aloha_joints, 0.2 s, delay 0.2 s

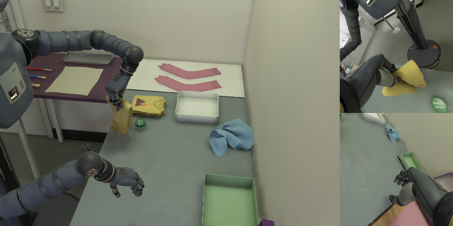R joints 36 42 -27 97 -122 75 172, 579 -247 149, -1 0 -100, 82 57 -1, 40, tips 15 19 125, 21 74 125, 4 74 125, -13 75 122, -28 77 109. L joints 74 44 -70 96 114 -96 -86, 454 168 222, 6 0 -100, 75 66 5, 1, tips 14 -35 126, 22 -51 126, 5 -52 127, -13 -47 122, -27 -48 110. Torso joints 738. Base. Camera 802 -962 1042, -8 79 -60, 99 11 1
[1.286, 0.773, -1.221, 1.668, 1.984, -1.677, -1.508, 0.01, 0.014, -0.035, 0.126, 0.022, -0.051, 0.126, 0.005, -0.052, 0.127, -0.013, -0.047, 0.122, -0.027, -0.048, 0.110, 0.629, 0.726, -0.470, 1.701, -2.131, 1.303, 3.008, 0.42, 0.015, 0.019, 0.125, 0.021, 0.074, 0.125, 0.004, 0.074, 0.125, -0.013, 0.075, 0.122, -0.028, 0.077, 0.109, 0.738, 0.000, 0.000, 0.000]

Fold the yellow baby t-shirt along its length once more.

[1.278, 0.882, -1.206, 1.632, 2.003, -1.585, -1.400, 0.00, 0.018, -0.065, 0.114, 0.020, -0.035, 0.119, 0.005, -0.044, 0.122, -0.012, -0.047, 0.122, -0.027, -0.048, 0.110, 0.629, 0.725, -0.470, 1.701, -2.132, 1.303, 3.008, 0.42, 0.015, 0.019, 0.125, 0.021, 0.074, 0.125, 0.004, 0.074, 0.125, -0.013, 0.075, 0.122, -0.028, 0.077, 0.109, 0.739, 0.000, 0.000, 0.000]
